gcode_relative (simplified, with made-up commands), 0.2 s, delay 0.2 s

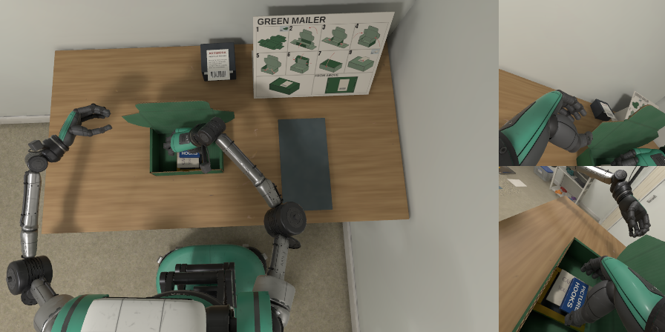R 572 2 868, -1 0 -100, 3 100 0, 87, tips 15 -4 125, 21 97 125, 4 99 125, -13 98 122, -28 96 106. L 652 226 984, 15 -94 -31, -99 -15 -3, 32, tips 15 -23 125, 21 -70 125, 4 -70 126, -13 -71 122, -28 -72 109. Base. Camera 324 -196 1928, 18 -1 -98, -3 -100 0

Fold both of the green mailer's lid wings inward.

T1 G91 G1 X-6.0 Y-26.0 Z23.2 A4.3 B-0.7 C-1.1 S66.8
T1 M100 (thumb) 0.0 10.4 0.0
T1 M100 (index) 0.0 -10.4 0.0
T1 M100 (middle) 0.0 -11.3 0.0
T1 M100 (ring) 0.0 -10.2 0.0
T1 M100 (little) 0.1 -9.6 -0.5
